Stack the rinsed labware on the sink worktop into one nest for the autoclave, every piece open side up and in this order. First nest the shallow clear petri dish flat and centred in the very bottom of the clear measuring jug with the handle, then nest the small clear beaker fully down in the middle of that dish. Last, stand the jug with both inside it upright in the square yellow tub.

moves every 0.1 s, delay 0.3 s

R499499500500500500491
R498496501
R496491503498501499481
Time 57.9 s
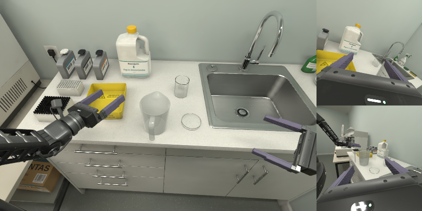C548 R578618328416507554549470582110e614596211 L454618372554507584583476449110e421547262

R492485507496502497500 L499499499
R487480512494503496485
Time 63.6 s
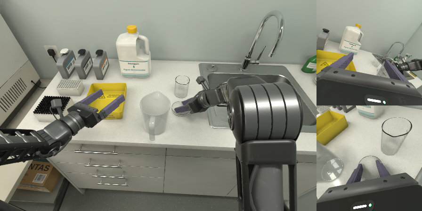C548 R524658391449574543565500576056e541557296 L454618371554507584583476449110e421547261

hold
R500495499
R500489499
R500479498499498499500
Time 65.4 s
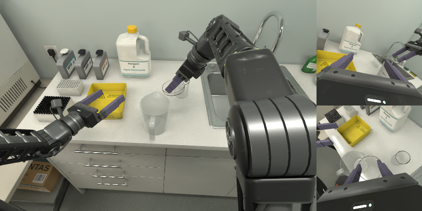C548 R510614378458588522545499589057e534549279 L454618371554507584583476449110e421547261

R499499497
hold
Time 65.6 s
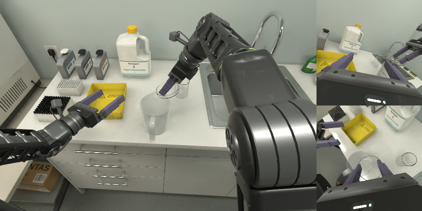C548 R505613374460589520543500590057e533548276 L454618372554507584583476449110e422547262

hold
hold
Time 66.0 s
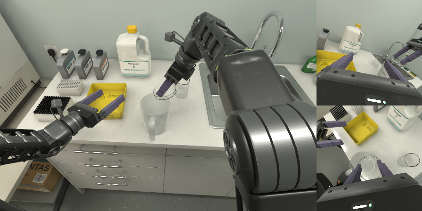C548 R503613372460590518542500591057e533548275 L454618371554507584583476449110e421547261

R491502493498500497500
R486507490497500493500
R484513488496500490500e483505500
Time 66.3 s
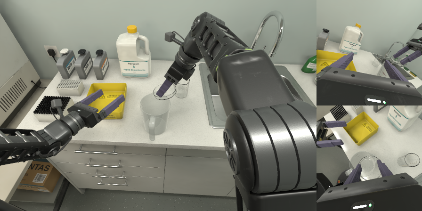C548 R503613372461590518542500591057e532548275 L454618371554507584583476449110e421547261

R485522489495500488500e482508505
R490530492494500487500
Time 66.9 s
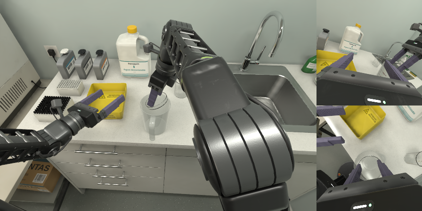C548 R494625367481598509542500591057e519554278 L454618372554507584583476449110e422547262

R501532499497500493500
R501528499498500496500
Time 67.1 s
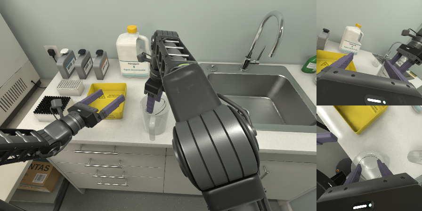C548 R494632367488599505542500591057e517556280 L454618372554507584583476449110e422547261

R502521499500500498500
R501514499
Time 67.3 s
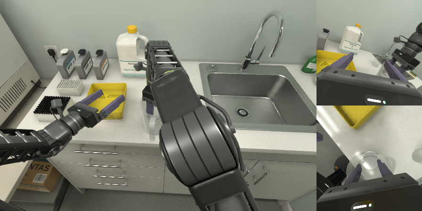C548 R494642366497600501542500591057e511562284 L455618371554507584583476449110e422547261

R500508499
R500505499500500500500
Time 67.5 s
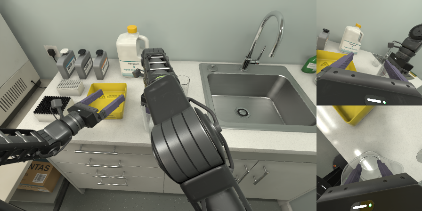C548 R494648366499600500542501591057e510563285 L455618371554507584583476449110e422547261

hold
hold
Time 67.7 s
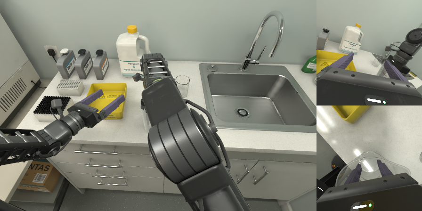C548 R494650366500600500542500591057e509564285 L455618371554507584583476449110e422547261

hold
R502499499500500500490
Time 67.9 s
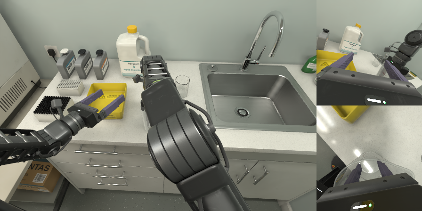C548 R494652366500600500542500591057e509564285 L455618371554507584583476449110e422547261

hold
R501499499
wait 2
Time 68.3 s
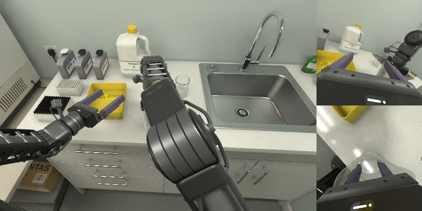C548 R494652366500600500542500591057e509564285 L455618371554507584583476449110e422547261

hold
hold
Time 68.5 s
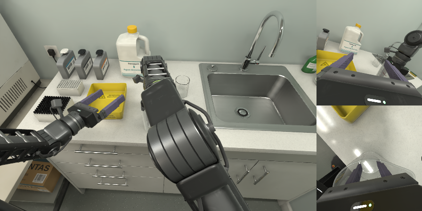C548 R494652366500600500542500591047e509564285 L455618371554507584583476449110e422547261

hold
R502493498501500501500
R504485498501500503491
R505474497502500506500
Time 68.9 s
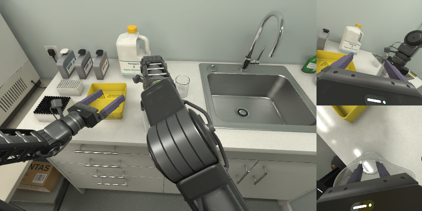C548 R494652366500600500542500591047e509564285 L455618371554507584583476449110e422547261

R505464497504500508482
R505455497506500511500e523477482
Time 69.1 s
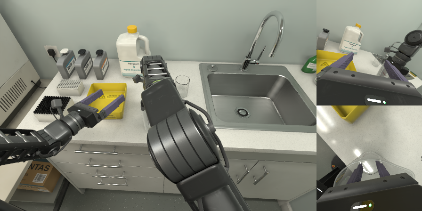C548 R495650366499600501542500591047e511562284 L455618371554507584583476449110e422547261

R505450500506500513491e527478482
R508455507506501513500e528483490
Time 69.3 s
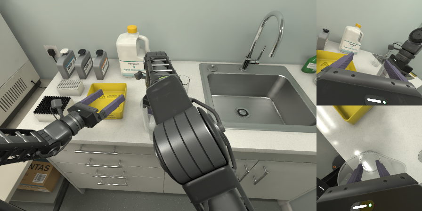C548 R495644366494600503542500591039e515558281 L455618371554507584582476449110e422547261

R511465515506503512496e524490498
R518478526505506509500e516498510
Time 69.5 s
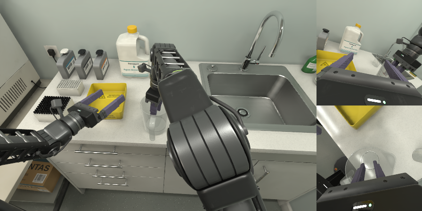C548 R496633366485599507542500591026e521553277 L455618371554507584582476449110e422547261

R522489535504508507496
R526499542503509505500
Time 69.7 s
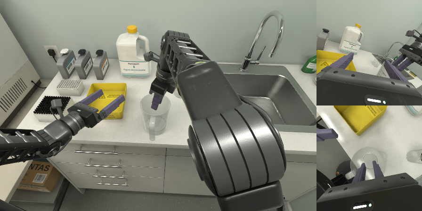C548 R498624368476596512543500590022e526550276 L454618372554507584582476449110e421547262

R529504545503509504500
R529508545503510503500
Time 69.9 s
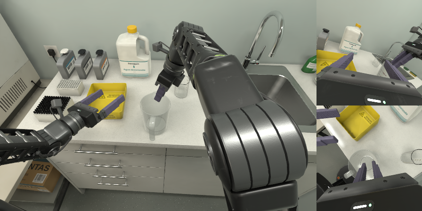C548 R502620375471594517548499588018e528551281 L454618372554507584583476449110e421547262

R528510545503510503496
R527514545503510503500
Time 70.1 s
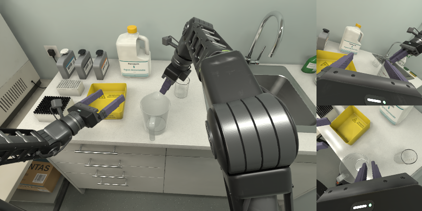C548 R508621384469593520554500584018e530555288 L454618372554507584583476449110e421547262

R527517543503510503500
R524518538503509503500
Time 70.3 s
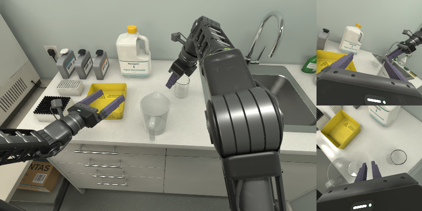C548 R512622392468592523558500581018e531557291 L454618371554507584583476449110e421547261

R521516533503508503500
R515512524502506502500
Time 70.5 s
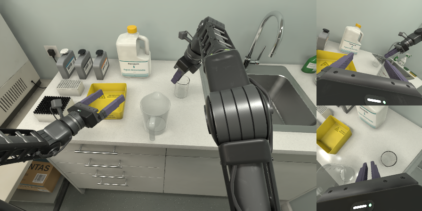C548 R520626404468591528566500575014e535565303 L454618371554507584583476449110e421547261

R510507514502504501500
R504503506
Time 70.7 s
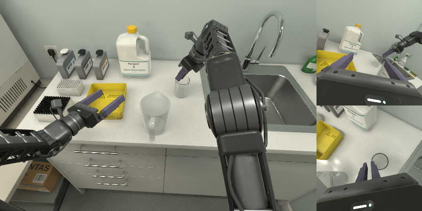C548 R524630413468590531570500571014e537571308 L454618371554507584583476449110e421547261

R501500501
hold
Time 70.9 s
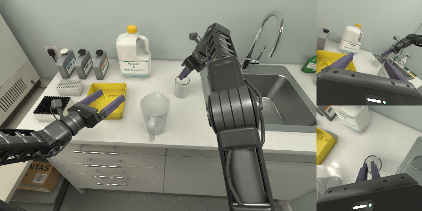C548 R527632417469589533573500568014e539573310 L454618371554507584583476449110e421547261

hold
R500501499
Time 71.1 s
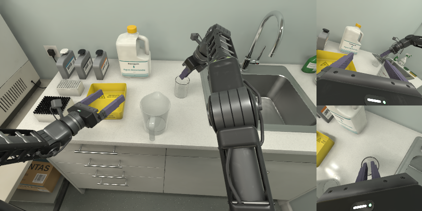C548 R528633418468588534574500568014e539574311 L454618371554507584583476449110e421547261

R500504500
R499508500
R499511499
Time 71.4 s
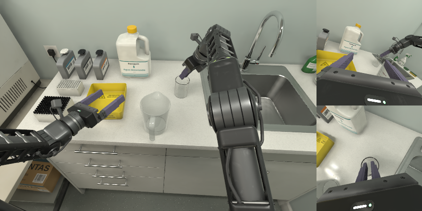C548 R528633419469588535574500568014e539574311 L454618371554507584583476449110e421547261

R500512499
R500512499
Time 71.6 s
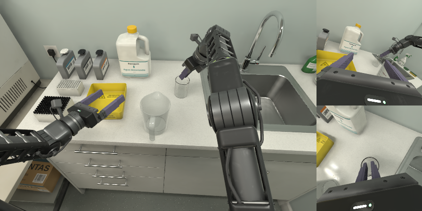C548 R528634419469588535574500568014e539574311 L454618371554507584583476449110e421547261

R501509499e496504502
R500505499500500500525
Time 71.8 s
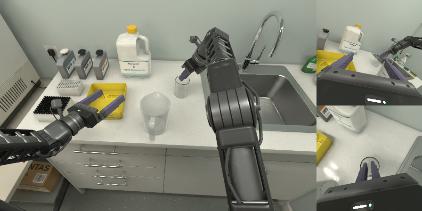C548 R527636419469588535574500568014e538574311 L454618371554507584583476449110e421547261

R500502499
hold
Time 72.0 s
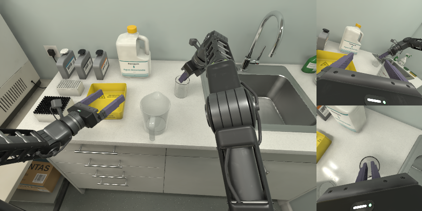C548 R527639419469588535574500568014e538575311 L454618371554507584583476449110e421547261

hold
hold
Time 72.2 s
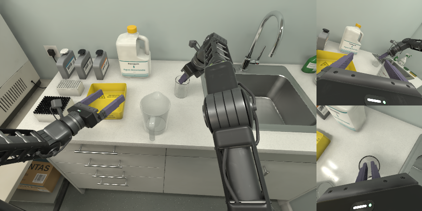C548 R527641419469588534574500568014e537575312 L454618371554507584583476449110e421547261

hold
hold
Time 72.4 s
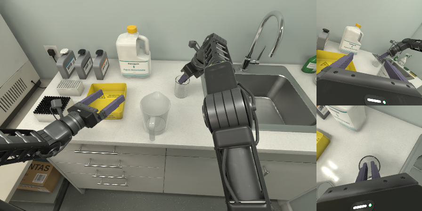C548 R527641419469588534574500568019e537575312 L454618371554507584583476449110e421547261

hold
hold
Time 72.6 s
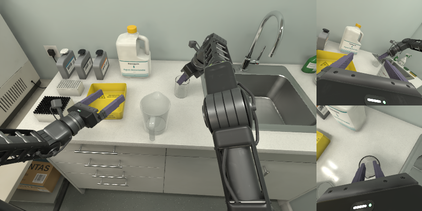C548 R527641419469588534574500568034e537575312 L454618371554507584583476449110e421547261

hold
hold
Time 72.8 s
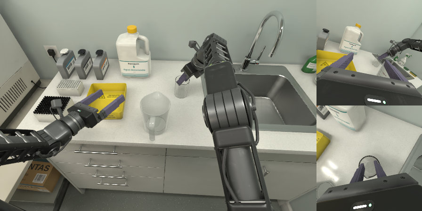C548 R527641419469588534574500568035e537575312 L454618371554507584583476449110e421547261

hold
R501495498
R501489496
R500479493500499500500
R498471491500498500500
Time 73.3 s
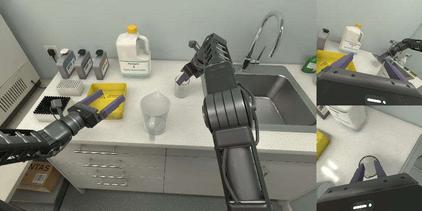C548 R527641419469588534574500568035e537575311 L454618371554507584583476449110e421547261

R495461488500498500500
R493454484500497500500
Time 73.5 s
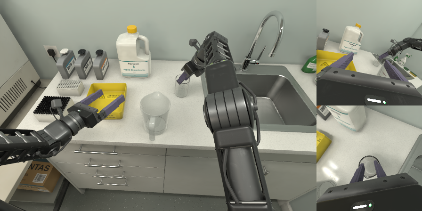C548 R527636418468588534573500568035e537573310 L454618371554507584583476449110e421547261

R491451482500496500500
R490451481500496501500e509487490
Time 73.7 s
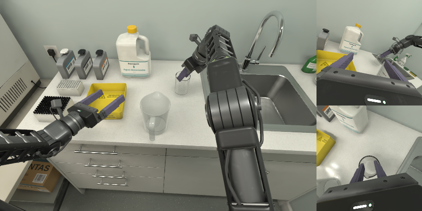C548 R526629416468588534572500569035e538571308 L454618371554507584583476449110e421547261

R488453479500496501500e511486488
R486459476500496500500e509484486
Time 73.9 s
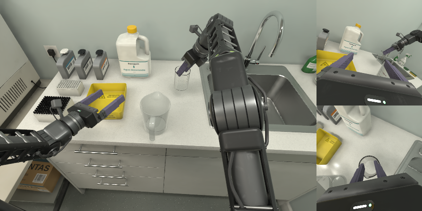C548 R525621413467588533571500571035e538569307 L454618371554507584583476449110e421547261

R482469471500496500500
R479479465500496500500
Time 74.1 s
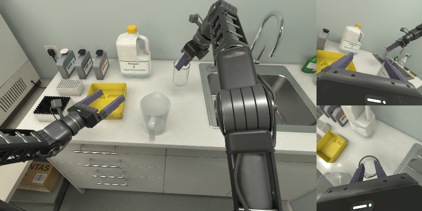C548 R522610409466588532569500573035e539566304 L454618371554507584583476449110e421547261

R475490459500496500500
R472497455500496500500
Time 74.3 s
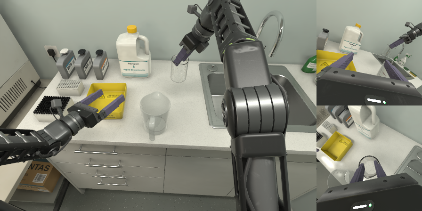C548 R518601402465588531566500575035e541559298 L454618371554507584582476449110e421547261

R472500453500496500500
R473500454499496500500
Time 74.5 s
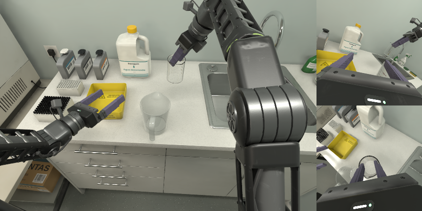C548 R512598393464588530564500577035e541553289 L454618371554507584582476449110e421547261

R475501458499496500500
R479501465500497500500
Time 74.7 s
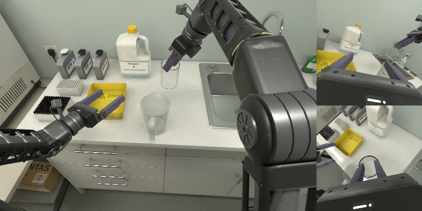C548 R506598383463588530561499579035e541548279 L454618371554507584582476449110e421547261

R485500474500498500500
R491499483
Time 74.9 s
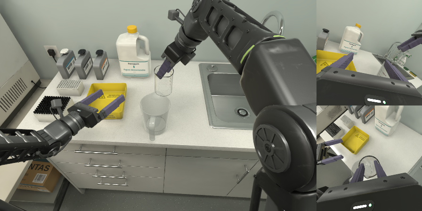C548 R500599374462588528559500581035e543545272 L454618372554507584582476449110e421547262

R497499491499499500500
hold
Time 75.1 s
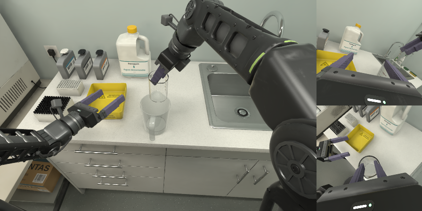C548 R497599369462588528558499581035e544544269 L454618372554507584582476449110e421547262

hold
R500499499
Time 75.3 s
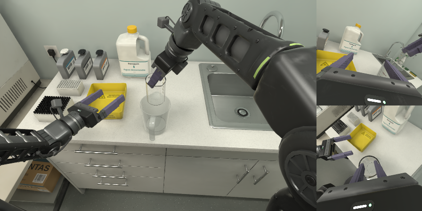C548 R495599366462588528558499582035e546543267 L454618372554507584582476449110e421547262

hold
R501503499
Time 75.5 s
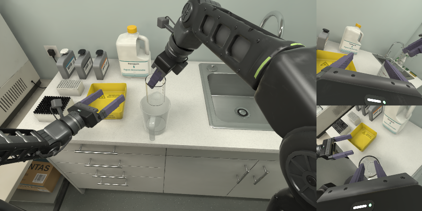C548 R495599366462588527557500582035e546543267 L454618372554507584583476449110e421547262

R501510499
R501519499
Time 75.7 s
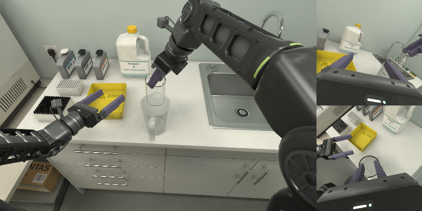C548 R495599366462588527557500582035e546543267 L454618372554507584583476449110e421547262

R502528499
R502536499
